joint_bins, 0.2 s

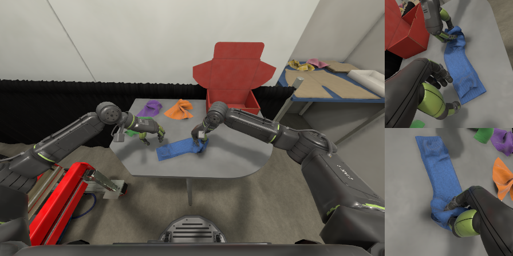R joints 66 27 -75 95 66 -75 7, 464 -50 834, -16 -26 -95, 52 80 -30, 0, tips 10 51 119, 22 58 125, 4 63 127, -13 54 122, -28 55 110. L joints 51 54 -53 106 86 -66 -27, 452 177 879, 0 0 -100, -37 93 0, 40, tips 15 -19 124, 21 -75 125, 4 -74 125, -13 -75 122, -28 -77 109. Torso joints 393. Base. Head 0 48. Camera 102 1 1361, 67 0 -74, 0 -100 0

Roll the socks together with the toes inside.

118 149 132 150 122 155 129 0 128 128 128 128 128 128 128 128 128 128 128 128 128 128 128 128 128 128 128 128 128 128 107 128 128 128 128 128 128 128 128 128 128 128 128 128 128 128 128 128 128 128 128 128
